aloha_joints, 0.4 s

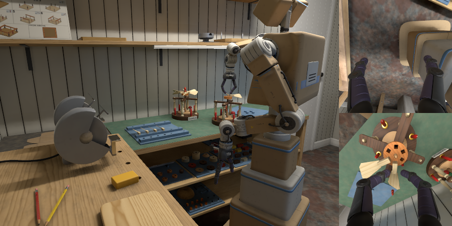R joints 112 31 -119 86 -73 15 113, 460 -304 1006, 6 -3 -100, 86 51 4, 23, tips 0 -20 146, 0 19 147. L joints -34 -8 0 115 32 -78 54, 130 290 705, 0 0 -100, 0 -100 0, 126, tips 0 75 146, 0 -74 147. Torso joints 557. Base. Camera -361 1183 1263, 67 -70 -24, -73 -69 -1
[-0.590, -0.131, 0.002, 2.001, 0.559, -1.365, 0.945, 1.00, 0.000, 0.075, 0.146, 0.000, -0.074, 0.147, 1.949, 0.536, -2.078, 1.495, -1.267, 0.265, 1.966, 0.18, 0.000, -0.020, 0.146, 0.000, 0.019, 0.147, 0.557, 0.000, 0.000, 0.000]

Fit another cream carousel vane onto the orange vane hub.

[-0.590, -0.131, 0.001, 2.001, 0.560, -1.366, 0.945, 1.00, 0.000, 0.075, 0.146, 0.000, -0.074, 0.147, 1.989, 0.499, -2.065, 1.455, -1.314, 0.326, 1.929, 0.18, 0.000, -0.020, 0.146, 0.000, 0.020, 0.147, 0.557, 0.000, 0.000, 0.000]
